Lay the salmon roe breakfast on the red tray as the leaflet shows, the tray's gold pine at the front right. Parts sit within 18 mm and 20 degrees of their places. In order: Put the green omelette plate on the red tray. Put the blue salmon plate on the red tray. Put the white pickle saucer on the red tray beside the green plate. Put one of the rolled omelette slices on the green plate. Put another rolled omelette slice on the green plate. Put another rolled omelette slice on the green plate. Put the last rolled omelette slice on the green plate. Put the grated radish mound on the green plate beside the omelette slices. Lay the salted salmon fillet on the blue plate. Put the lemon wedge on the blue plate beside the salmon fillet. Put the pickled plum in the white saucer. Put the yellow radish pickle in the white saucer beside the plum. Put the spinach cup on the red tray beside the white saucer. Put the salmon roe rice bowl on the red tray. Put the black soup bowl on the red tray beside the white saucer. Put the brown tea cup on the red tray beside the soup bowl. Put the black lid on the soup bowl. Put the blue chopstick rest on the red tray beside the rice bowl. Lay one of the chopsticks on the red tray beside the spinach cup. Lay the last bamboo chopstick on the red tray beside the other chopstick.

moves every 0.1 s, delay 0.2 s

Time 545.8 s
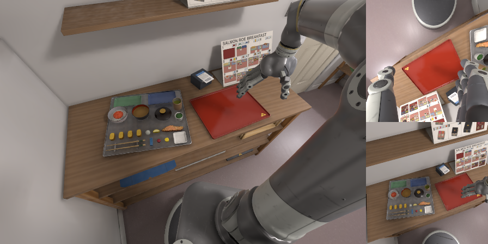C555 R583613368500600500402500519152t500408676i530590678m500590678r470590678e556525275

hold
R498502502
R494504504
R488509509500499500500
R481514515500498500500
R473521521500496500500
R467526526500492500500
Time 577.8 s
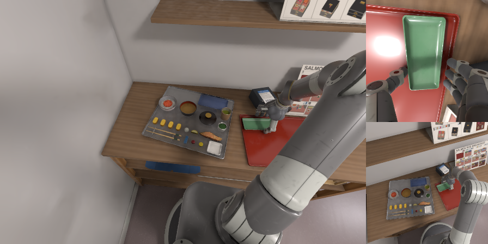C555 R620683379501599510507490599093t500440676i530557678m500556678r470556678e586549306

R500490498t500502500
R500485498t500501500
R500486500
R500492500
R500497500
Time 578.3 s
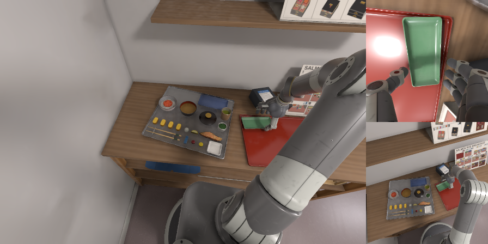C555 R620679380501599511507489599092t500441676i530557678m500556678r470556678e585547305

hold
hold
hold
R500495500t500491500i500508500m500509500r500509500
R500489500
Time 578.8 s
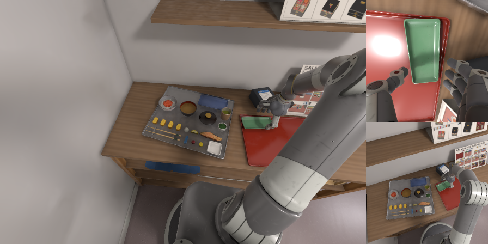C555 R620677380501599510507490599092t500441676i530557678m500556678r470556678e584546304

R500478500
R498470501t500497500
R491464505
R481465511499501500500
R467478521498503500500i500501500
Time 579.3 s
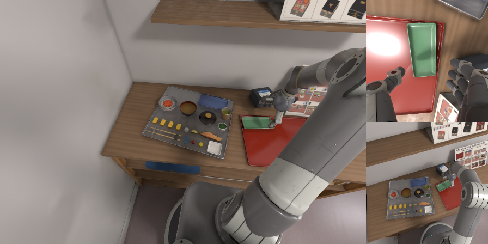C555 R619666381501599511507489599108t500433676i530564678m500565678r470565678e581543301

R454494529497505501500
R449501532497506501500
R448501531497507500500
R449500530497507500500
R449500532498506501500
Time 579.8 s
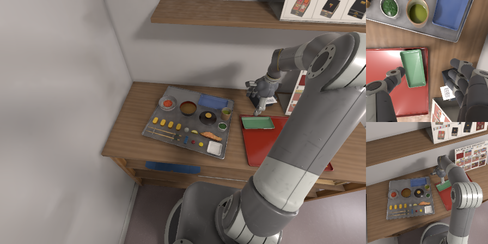C555 R597658394501600507515493599108t500433676i530565678m500565678r470565678e571541305

R449500532498506501500
R449500531497507501500e483517524
R449503531498506501500
R454509528499505500500
R471524517
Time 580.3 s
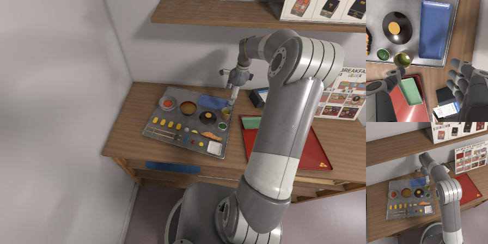C555 R569658412500600501529499596108t500433676i530565678m500565678r470565678e561549319

R490537506
R501536500500500501500
R502526499
R500515499
R500506500
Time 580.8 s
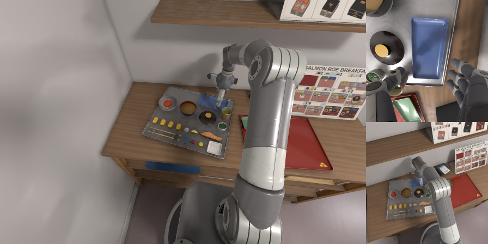C555 R558673418500600499532501595108t500433676i530565678m500565678r470565678e555559330

R501502500
hold
hold
hold
R501503499
R501507498
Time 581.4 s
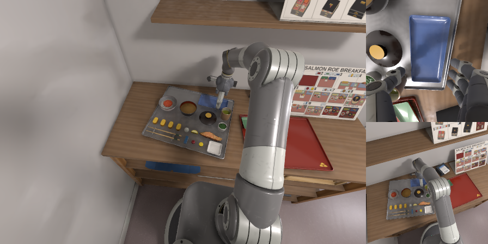C555 R558676418500600500532500595108t500433676i530565678m500565678r470565678e556561331

R501511498
R501513499
R501512499
R501510499
R500506500
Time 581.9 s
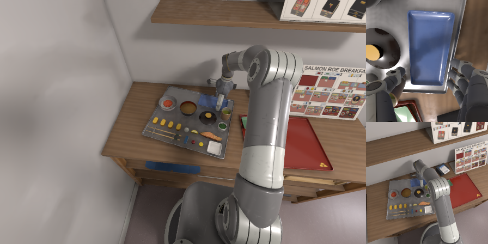C555 R559681417500600499532501595108t500433676i530565678m500565678r470565678e556562332

R500503500
R499501497
R498501494
R498500494
R498500495
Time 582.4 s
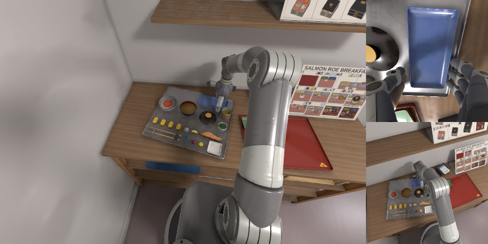C555 R559683417500600500532500595109t500433676i530565678m500565678r470565678e557563333

R499503498
R500505501
R501505502
R501503501
hold
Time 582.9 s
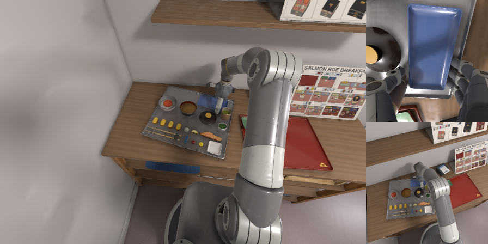C555 R558685415500600500532500595109t500433676i530566678m500565678r470565678e556562332

R500501500
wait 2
Rt500504500i500496500m500496500r500496500
Rt500512500i500489500m500488500r500488500
Ri500489500r500488500
Rt500499500i500501500m500500501r500499500
Rt500504500i500499500m500500501r500500501
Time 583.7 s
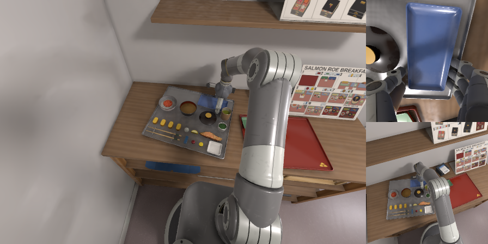C555 R558686416500600500532500595102t500437676i530562678m500562678r470561678e557563333

Rt500514500i500495500m500496500r500496500
Rt500521499i500490500m500491500r500491500
Rt500518499r500491500
Rt500521498i500486499m500486499r500486499
hold
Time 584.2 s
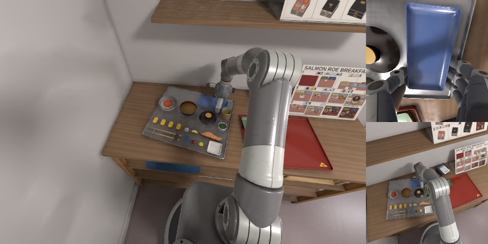C555 R558685416500600500532500595094t500442676i530560678m500559678r470558678e556563333

Ri500486500
R500500499m500487500
R500495499
R500489500
R500477501
R500466500
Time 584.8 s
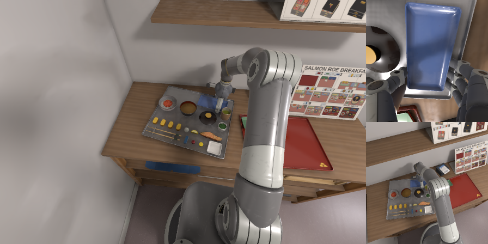C555 R558685415500600500532500595093t500441676i530558678m500557678r470556678e557563332

R500454500
R503447500
R517453501500505500500
R534466501500512500500
R544483499500523501500
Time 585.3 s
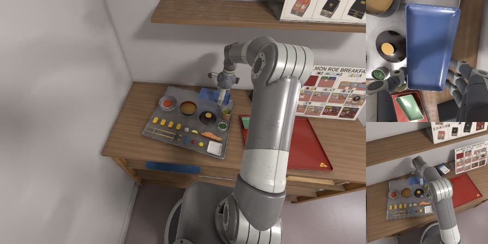C555 R559665416500600500532500595093t500441676i530558678m500557678r470556678e555554326

R546494495500533501500
R543499488500537501500
R542499484500538500500
R541499482500538500500t500523498i500488500m500488500r500489500e510496493
R540500481500537500500e510496493
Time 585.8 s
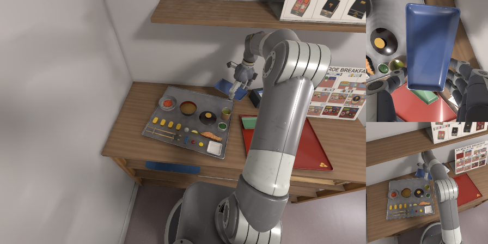C555 R581656413500600500573500569093t500441676i530558678m500557678r470556678e560552322

R540499480500537500500e508495493
R539498479500537500500e507495493
R539499477500538500500
R539499477500538500500
R538499478500537499500
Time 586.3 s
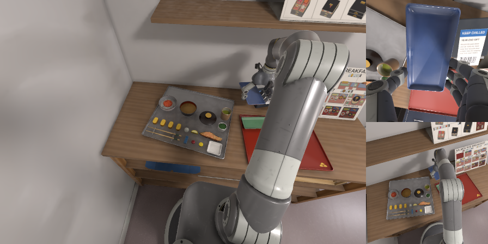C555 R603656402500600500600500502093t500441676i530558678m500557678r470556678e565550319

R538499478500537499500
R538499478500537500500
R539499477500538500500
R539499477500538499500
R538499478500537499500
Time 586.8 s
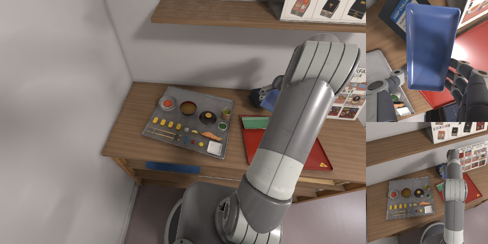C555 R625656390499600500575500434093t500441676i530558678m500557678r470556678e569550317

R539499478500537499500
R539502477500536499500
R537511478500528499500
R533523481500518499500
R520536488500508499500
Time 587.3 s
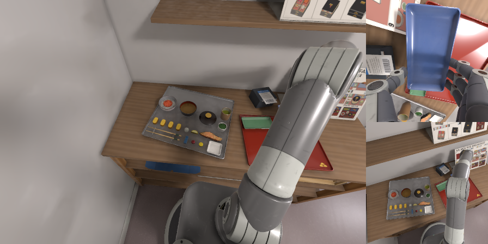C555 R646656377500600500510500401093t500441676i530558678m500557678r470556678e574553318

R506542496
R499536500
R498526501
R499514500501500499500
R499506500
